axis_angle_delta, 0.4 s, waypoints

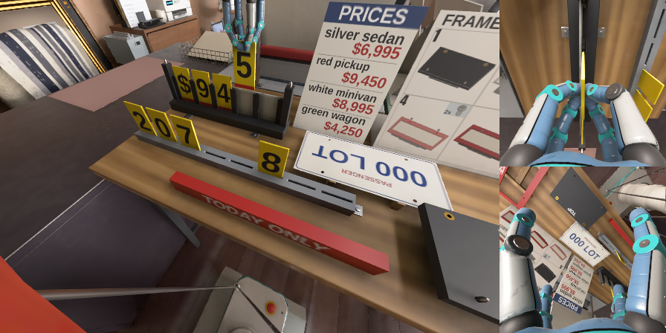R 329 -300 496, 0 0 -100, 0 100 0, 126, tips 0 -73 123, 72 0 123, 0 72 123, -72 0 123. L 555 225 211, 0 0 -100, -70 -72 0, 3, tips 0 9 122, 8 0 123, 0 -8 123, -9 0 122. Base. Head 24 50. Camera 146 31 322, 59 26 -77, 41 -91 0

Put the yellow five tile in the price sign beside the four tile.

right position: 0.0 0.0 0.0
left position: 0.0 -0.1 -3.2; rotation: -0.93 -0.34 -0.13 0.4; gripper: 0.0; thumb: 0.0 -1.2 -0.7; index: -1.8 0.0 -1.1; middle: 0.0 1.8 -1.2; ring: 1.7 0.0 -1.1
base: 0.0 0.0 0.0
